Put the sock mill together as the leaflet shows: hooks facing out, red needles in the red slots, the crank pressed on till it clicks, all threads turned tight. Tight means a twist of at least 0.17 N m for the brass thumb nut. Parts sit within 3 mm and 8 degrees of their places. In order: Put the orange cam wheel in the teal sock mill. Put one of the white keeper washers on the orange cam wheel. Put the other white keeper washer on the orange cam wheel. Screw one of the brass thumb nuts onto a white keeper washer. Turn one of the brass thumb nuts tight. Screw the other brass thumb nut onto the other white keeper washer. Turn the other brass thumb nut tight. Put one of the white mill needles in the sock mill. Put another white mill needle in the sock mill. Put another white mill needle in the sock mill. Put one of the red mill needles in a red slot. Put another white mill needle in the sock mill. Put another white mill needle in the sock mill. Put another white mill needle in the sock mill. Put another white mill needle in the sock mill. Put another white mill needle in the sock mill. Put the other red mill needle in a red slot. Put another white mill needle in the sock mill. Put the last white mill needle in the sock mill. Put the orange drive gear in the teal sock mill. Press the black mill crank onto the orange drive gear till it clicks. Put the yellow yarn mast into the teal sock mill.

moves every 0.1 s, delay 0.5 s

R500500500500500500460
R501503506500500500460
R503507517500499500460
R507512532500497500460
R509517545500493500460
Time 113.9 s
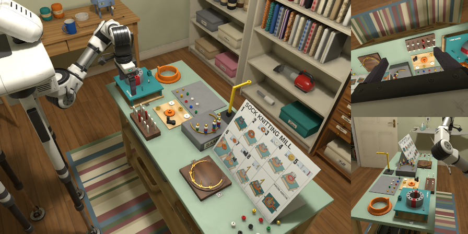C544 R449683492500600500449500586110e417660567

R511520553500488500460
R511521555500483500464e469518529
R511521554501480500500e458503524
R510521554501478500500e459500519
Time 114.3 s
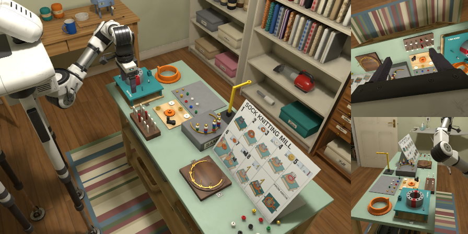C544 R450685497500600500449500586083e416662569

R510520553500477500500e467506516
R511521553500477500500
R511521554501478500500
R510520553501478500500
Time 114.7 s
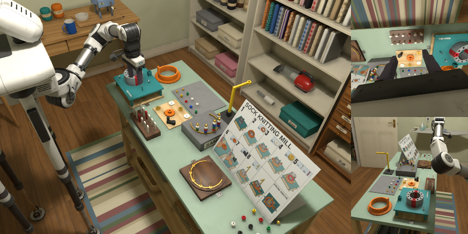C544 R455693519500600499432501574053e405671582

R510520553501478500500
R510521553501478499500
R510521553500477499500
R510520553500477500500
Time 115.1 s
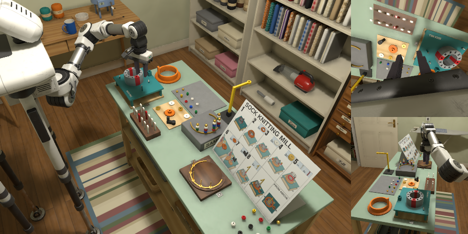C544 R459702542499600499412500547034e390673589

R511520553501478500500
R510521553501478500500
R510520553501478499500
R511520553501478499500
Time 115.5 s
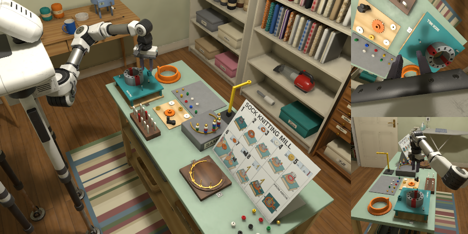C544 R463711565500600499401500515034e383678593

R511521553501481500500
R511522553501485500500
R510524546501489499500
R507526534500494499500
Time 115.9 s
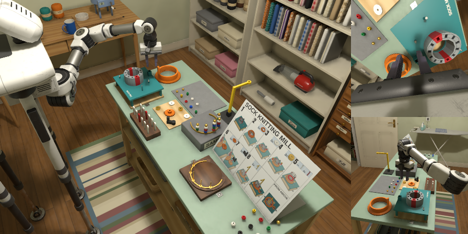C544 R467720587499600499402499482034e380682595

R505524520
R503518507501500500500
R501511501
hold
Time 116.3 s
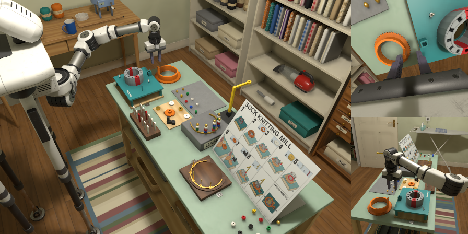C544 R471730610499600499410499456034e384687595

hold
R501500499
R502504497
R502509496499500499500
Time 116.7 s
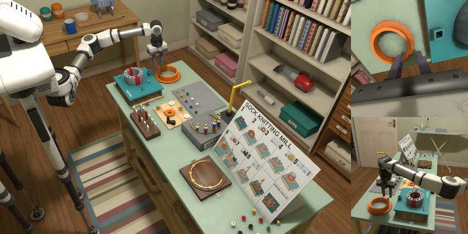C544 R473739618500600499412499453034e387692596

R501514497
R501517499500500500500
R501517500
R500514500
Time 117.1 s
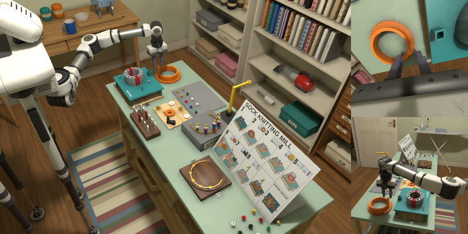C544 R473740618500600500412500453034e386692596

R499509500
R500504500
hold
hold
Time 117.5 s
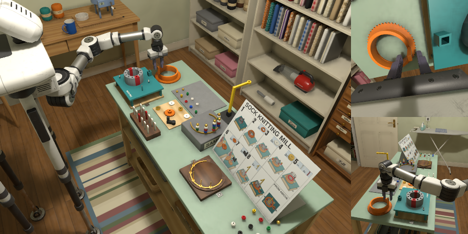C544 R474746617500600499412500453034e386695597

R500500500500500500466
hold
hold
hold
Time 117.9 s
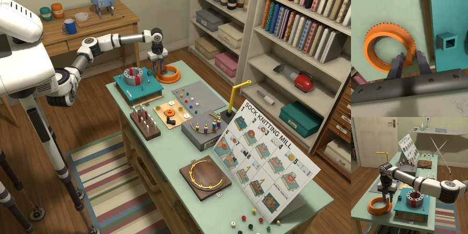C544 R474749616500600499412500453034e386697597

hold
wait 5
R500499500
R500490500
R500478499
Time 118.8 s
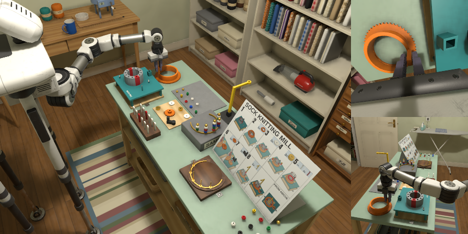C544 R474749616500600499412500453010e386697597

R499461498
R496450496500499499500
R488446491
R478450485500498500500
R468459477500498500500
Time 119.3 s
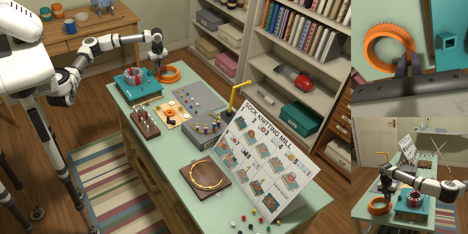C544 R474748617500600499412499453010e386696597

R461468471500498500500
R455477468500498500500
R453484466500498500500
R452489465499498500500
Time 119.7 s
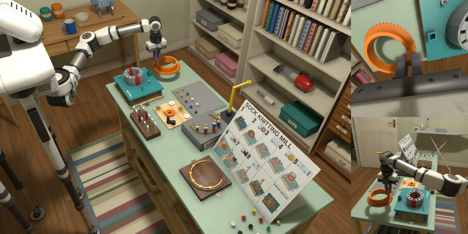C544 R471729615501600499412500452010e385687595

R452491465499498500500
R454493467499498500500
R459497471
R470506478
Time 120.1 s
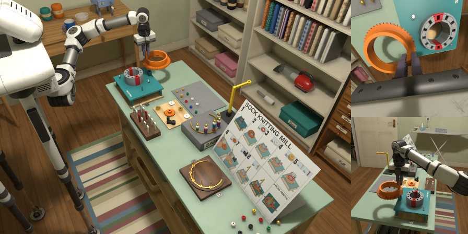C544 R455714603500600500413500450010e369679595

R481514486
R490516493500499501500
R497513498
R500507500
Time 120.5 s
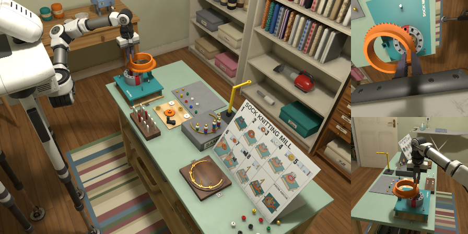C544 R435710588501600500415500448010e349677592

hold
R500499500500500499500
hold
hold
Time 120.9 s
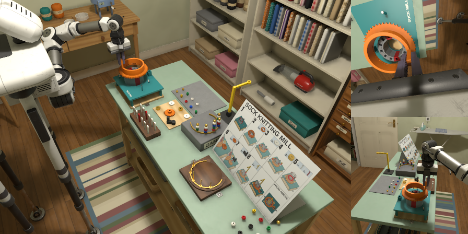C544 R426714581500600499415500447010e340680591

R500501500
R500503500501500499500
R500504500
R500505500
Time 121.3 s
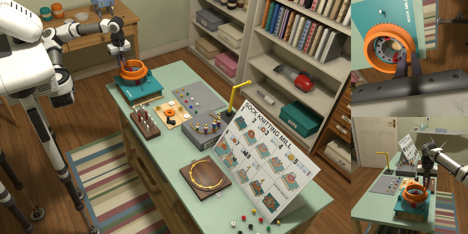C544 R426716581500600499416499446010e340681591

R500508500
R500510500
R500514500
R500518500
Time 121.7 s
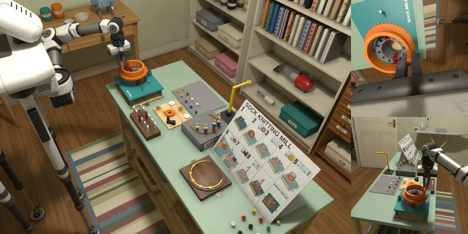C544 R426717581500600500416500446010e339681591

R500520500
R499519500
R500515500
R500510500
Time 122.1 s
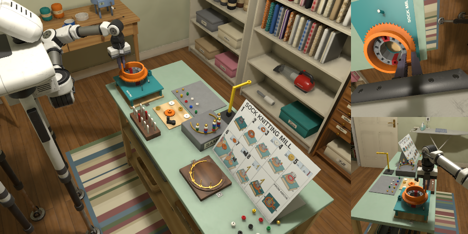C544 R426721581500600500416500446010e339683592

R500505500
hold
hold
R500501500500500500533
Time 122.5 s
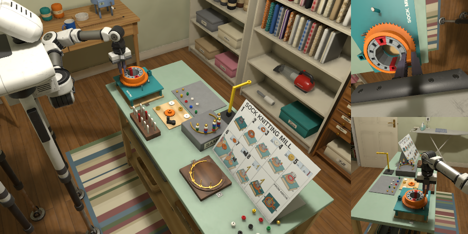C544 R426729581500600500416500446010e338687592

hold
hold
hold
hold
hold
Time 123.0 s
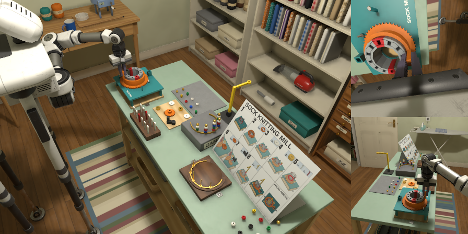C544 R426731581501600500416500446010e338688593

R500495500
R500485500
R502478498
R505478494
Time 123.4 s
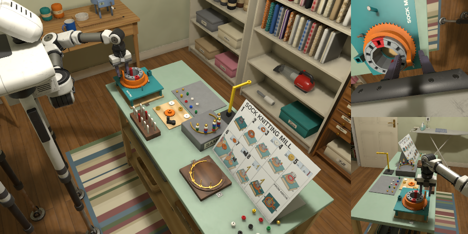C544 R426732581501600500416500446043e338688593

R513487484500499500500
R524500473500496500500
R534511466500493500500
R540518464500491500500
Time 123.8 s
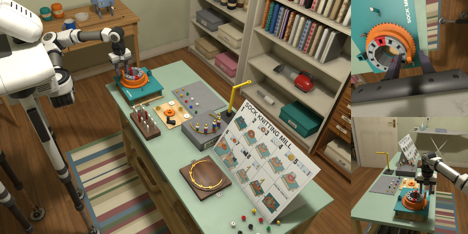C544 R426728581501600500416500446043e338687592

R544521466500489500500
R546522470500488500500
R549523475500488499500
R551523481500488499500
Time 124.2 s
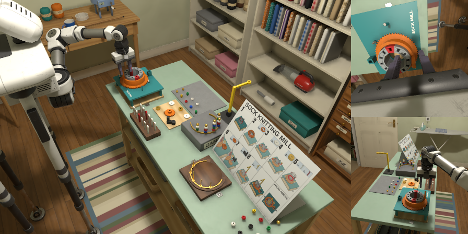C544 R433724573500600500418500443043e345682593

R553522486499488499500
R555522491499488499500
R555522496500489499500
R554522501500490499500
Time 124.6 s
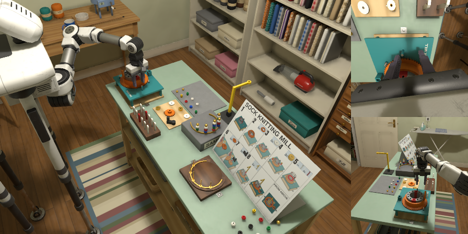C544 R452733559499600500428499430043e367678595

R546523504500492499500
R534526505500495499500
R520524505
R508519503
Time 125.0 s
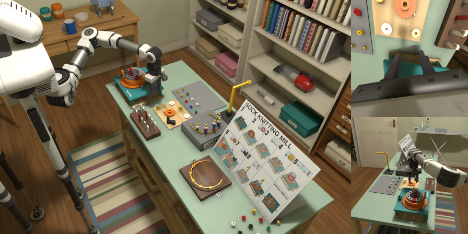C544 R475743554499600499442499419043e391680592

R502511501
R500505501
hold
hold
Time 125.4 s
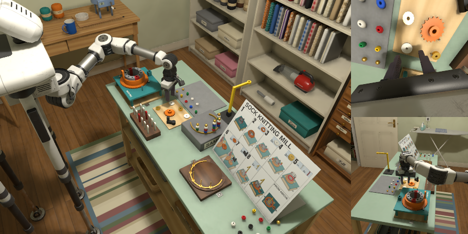C544 R493753555499600499450499413043e408687587

hold
R500503500
R500507500
R499510500
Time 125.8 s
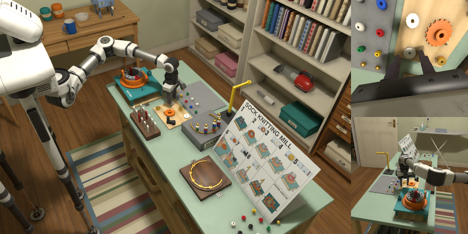C544 R494757555500600499450499413043e410690587

R499511500
R500509500
R501506500
R500503500
hold
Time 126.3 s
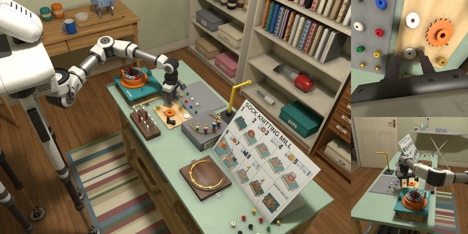C544 R494759555500600499450499413043e410690587

hold
hold
R500500500500500500484
hold
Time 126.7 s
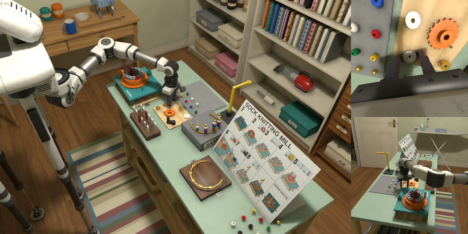C544 R494763555500600499450499413043e410692587

hold
hold
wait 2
R500495500500500500495
R500485500
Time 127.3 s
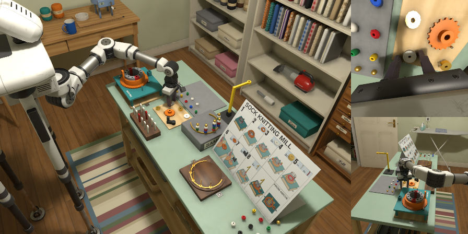C544 R494763555500600499450499413038e410692587

R496472506
R490462516500499500500
R482459527500497500500
R475463535500496501500
R469470539500496501500
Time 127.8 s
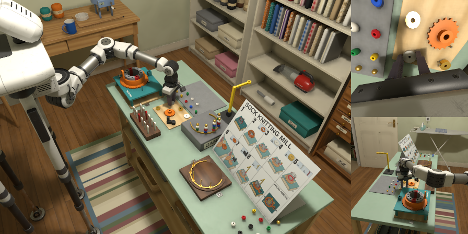C544 R494761555500600499450499413030e410692587

R465475540500495500500
R460478539500495500500
R457480536500495500500
R454482532500495501500
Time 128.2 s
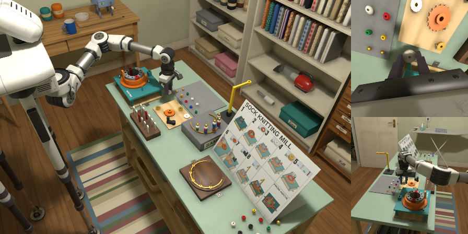C544 R488746564501600499452499412030e403685589

R451482528500495501500
R449483524500494500500
R446486520500494500500
R444490515500495501500
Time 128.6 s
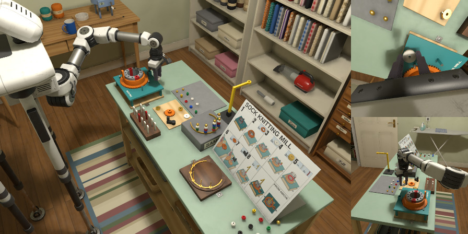C544 R472735580501600499459499409030e385679593

R442495510500495501500
R444503506499496501500
R449514503499497501500
R461524501500498501500
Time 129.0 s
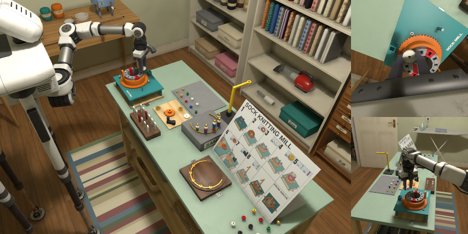C544 R451727592501600499466500406030e363675593

R477530500500498500500
R490528500
R497520500
R500511500
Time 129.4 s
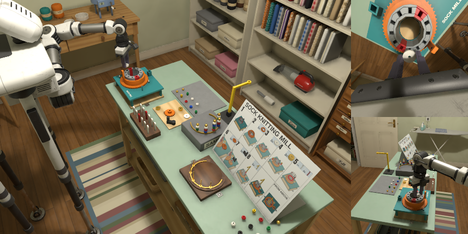C544 R426727595501600499472500404030e339675589

hold
R500501500
hold
hold
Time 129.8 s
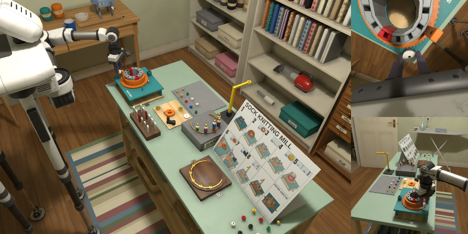C544 R417738595501600499475499403030e328681586

R500501499
R500502499
R500504500
R500505500
R501508500
R501510500
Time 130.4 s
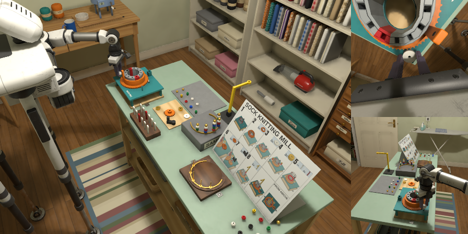C544 R417740595501600499475499403030e327682587

R500508500
R499505500
R499503500
hold
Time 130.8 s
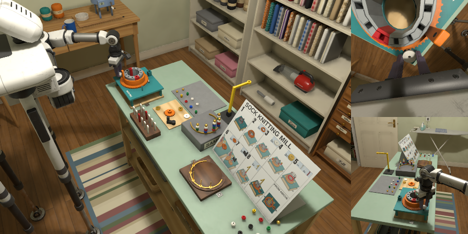C544 R417741595501600499475499403030e327683587

hold
R500501500500500500513
hold
hold
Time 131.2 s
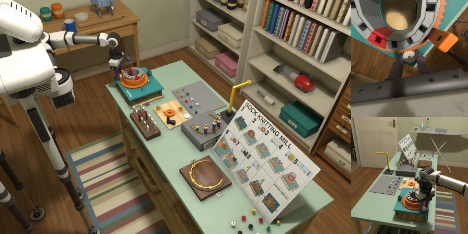C544 R418745595501600499475500403030e327684587

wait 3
R500494500
R500484499
R496480490
R489482476500499500500
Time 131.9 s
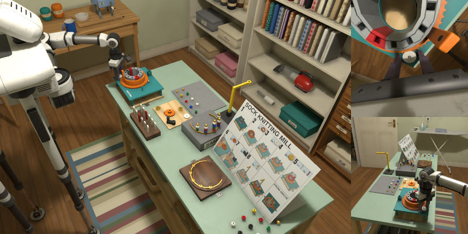C544 R417745595501600499475500403043e327685587

R486489460500498500500
R489497448500497500500
R502503443500495500500
R520505444499493500500e530494513
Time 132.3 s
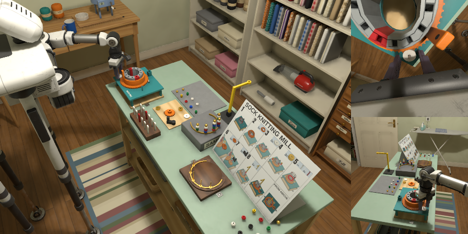C544 R417742595501600499475500403043e327683587

R537506450499492500500e553501525
R548506459499492500500e569505527
R555505467499492500500e576507523
R558504474500491500500e577502513
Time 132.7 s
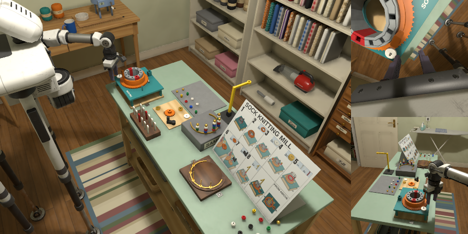C544 R413737579501600500477500403043e322679582

R560504478500491500500
R562504481500492500500
R563503484500492499500
R563503485500492499500
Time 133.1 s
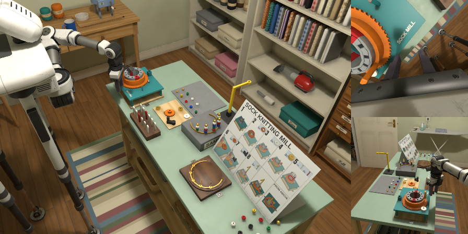C544 R426739558501600500488500401043e342678591

R563503485500492499500
R563503485500492499500
R562503485500492499500
R562504484500492499500
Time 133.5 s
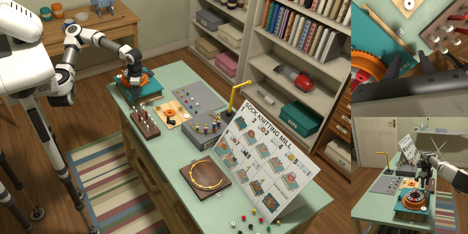C544 R452741548499600499501499400043e374677594

R560507482500492499500
R558512480500494499500
R549518481500496499500
R534526485
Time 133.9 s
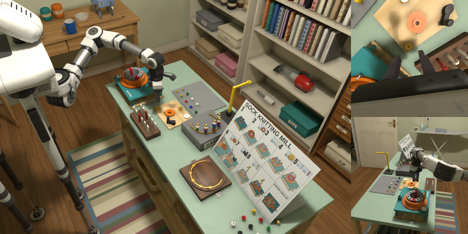C544 R479743542499600499513499401043e401677587

R519527492501499499500
R508522498
R502513501
hold
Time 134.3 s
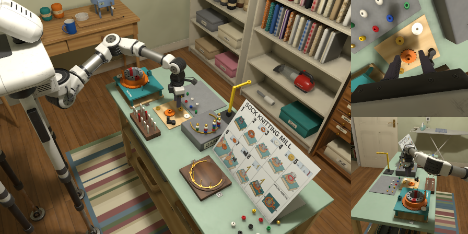C544 R504746534499600499524499403043e424682574

hold
hold
R500500500
hold
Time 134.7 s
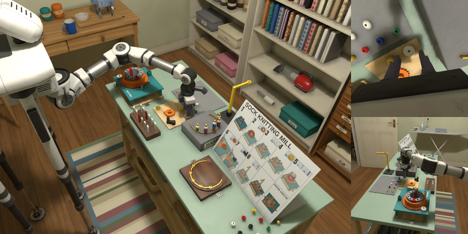C544 R514756529499600499526500403043e433689567

R500502500
R500505500
R500508500
R500511500
R500511500
R500509500
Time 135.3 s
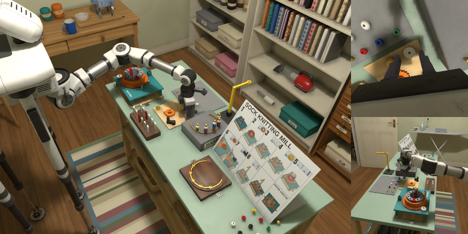C544 R514758529499600499526499403043e433689567

R500505500
hold
hold
hold
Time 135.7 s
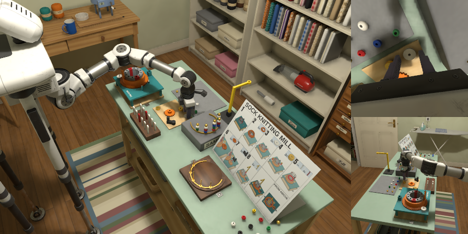C544 R514761529499600499526500403043e433691568

R500500500500500500483
hold
hold
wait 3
R499494501
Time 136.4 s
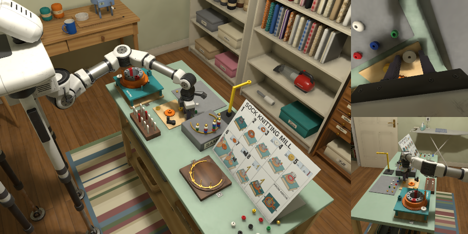C544 R514763529499600499526499403043e434692568

R499484501500500500495
R492476509500501500500
R479474521500504500500
R468476533500507500500
